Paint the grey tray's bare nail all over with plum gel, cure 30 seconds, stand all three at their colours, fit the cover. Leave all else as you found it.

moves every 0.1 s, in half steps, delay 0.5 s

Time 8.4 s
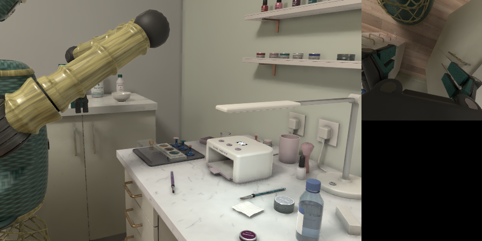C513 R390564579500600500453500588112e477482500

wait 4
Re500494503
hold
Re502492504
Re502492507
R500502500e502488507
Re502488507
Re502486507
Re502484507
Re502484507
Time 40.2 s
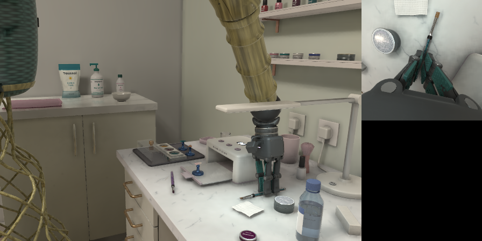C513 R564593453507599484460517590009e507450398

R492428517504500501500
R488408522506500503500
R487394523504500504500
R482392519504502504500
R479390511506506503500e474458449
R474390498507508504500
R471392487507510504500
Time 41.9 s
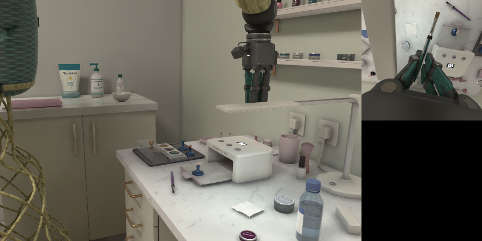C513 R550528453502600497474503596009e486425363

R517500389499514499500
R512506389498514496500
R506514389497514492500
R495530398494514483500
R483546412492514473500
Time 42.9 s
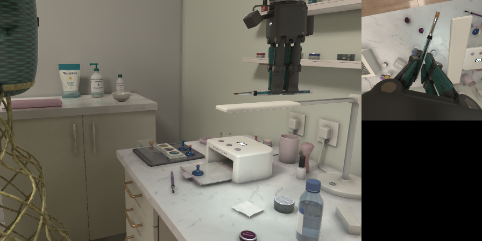C513 R552516401506600499501501600009e452450329

R457556485488506462500e413562486
R460558485488506462500e415560490
R461564486488506465500e419556494
R465574487492504471500e431550499
R474582487493504478500e446550505
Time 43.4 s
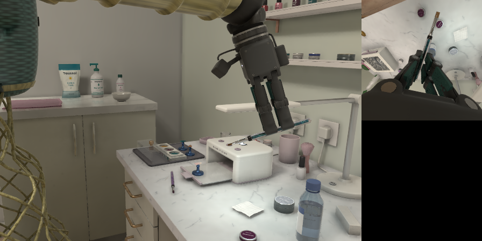C513 R544532388537592489511508599009e429473320

R485576489497502486500
R495558493
R501534496499500499500
hold
hold
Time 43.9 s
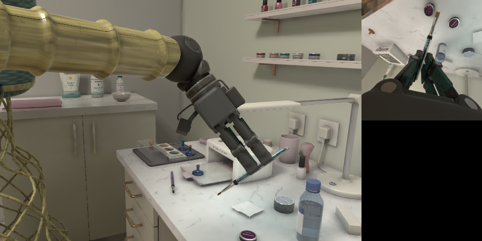C513 R534549383563574478520512597009e409487318

hold
R503504494501500501500
hold
hold
hold
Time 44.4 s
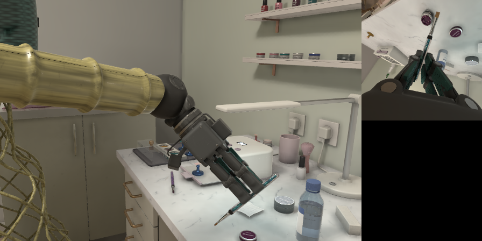C513 R532560383568569476522513597009e405493319

hold
hold
R497496506
hold
hold
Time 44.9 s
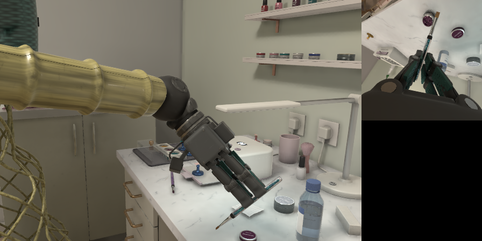C513 R533562381568570476521512597009e405492318

hold
hold
hold
hold
hold
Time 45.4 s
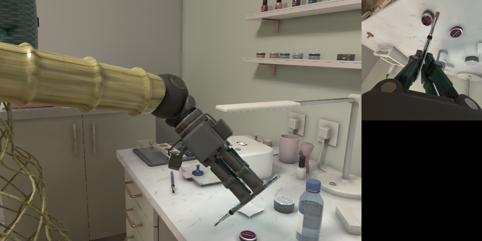C513 R532560382568570476521512597009e406492319

hold
hold
hold
hold
hold
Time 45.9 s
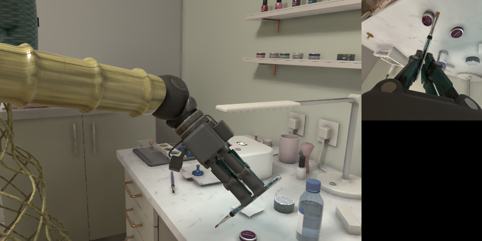C513 R533561382568570476521512597009e406492319

hold
hold
R500500500
hold
hold
